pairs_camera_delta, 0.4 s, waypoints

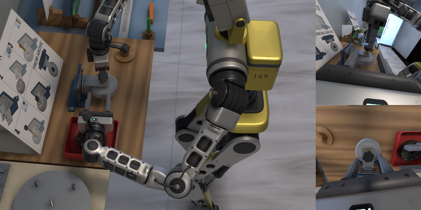R -191 -115 1829, -1 58 82, 14 81 -57, 54. L -198 -26 1769, 4 -82 58, 100 5 0, 54. Base. Camera 1576, 3 -58 -82

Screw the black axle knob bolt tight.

R: position x=-2 y=+16 z=+24 rotation rx=+0.6 ry=-19.7 rz=-26.5 | L: position x=-1 y=-1 z=+1 rotation rx=+0.1 ry=+0.1 rz=+0.0 | base forward=+0 left=+0 turn_left=+0.0
